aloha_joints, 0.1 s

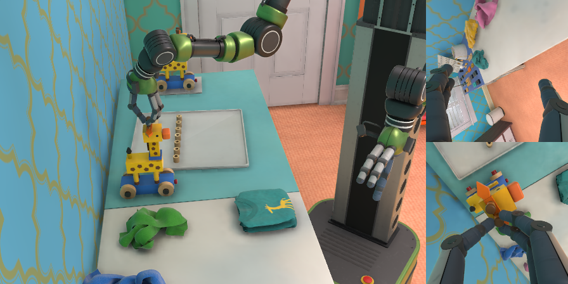R joints 19 26 79 -28 -80 -127, 621 -456 273, 4 6 -100, -29 96 4, 5, tips 0 -11 145, 12 12 146, -12 9 146. L joints 0 6 112 0 -109 0, 600 221 317, 75 0 -66, -66 0 -75, 126, tips 0 75 145, 12 -74 147, -12 -74 147. Torso joints 762. Base. Camera 1478 479 1029, -65 -52 -56, -61 79 -4
[0.002, 0.101, 1.950, 0.000, -1.902, -0.003, 1.00, 0.000, 0.075, 0.145, 0.012, -0.074, 0.147, -0.012, -0.074, 0.147, 0.339, 0.458, 1.387, -0.492, -1.405, -2.214, 0.04, 0.000, -0.011, 0.145, 0.012, 0.012, 0.146, -0.012, 0.009, 0.146, 0.762, 0.000, 0.000, 0.000]

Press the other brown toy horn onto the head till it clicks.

[0.002, 0.101, 1.950, 0.000, -1.902, -0.003, 1.00, 0.000, 0.075, 0.145, 0.012, -0.074, 0.147, -0.012, -0.074, 0.147, 0.339, 0.453, 1.368, -0.494, -1.383, -2.202, 0.00, 0.000, -0.004, 0.142, 0.012, 0.003, 0.142, -0.012, 0.004, 0.144, 0.762, 0.000, 0.000, 0.000]
